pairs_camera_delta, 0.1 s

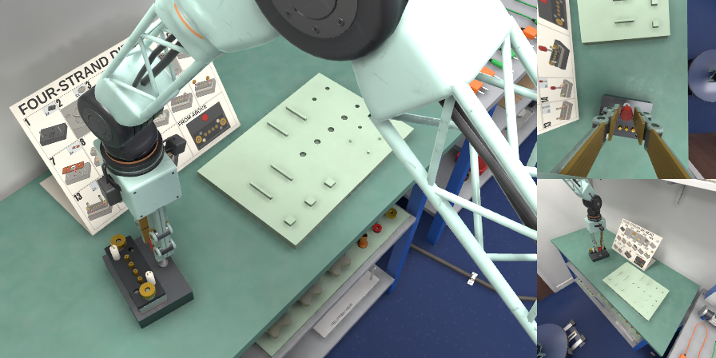R -200 108 1076, -1 61 79, 58 65 -49, 35. Camera 1041, 0 -61 -79

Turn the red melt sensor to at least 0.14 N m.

position x=+0 y=+0 z=-1 rotation rx=+0.1 ry=-12.8 rz=-16.6
